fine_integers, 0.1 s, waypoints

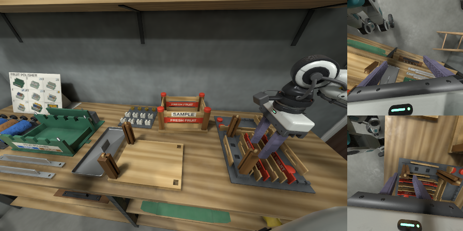R 293 -399 192, 0 0 -100, 89 -45 0, 54. L 381 381 297, 0 0 -100, 0 100 0, 128. Base. Camera 152 -29 526, 75 -27 -60, -34 -94 0
29312,-39896,19203,-26767,-16413,30,5368,38094,38116,29746,-4,-31415,-3,12800,0,0,0

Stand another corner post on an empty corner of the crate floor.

29338,-39881,15301,-26745,-16406,-127,5368,38173,38176,29740,-3,-31414,-3,12800,9,2,0
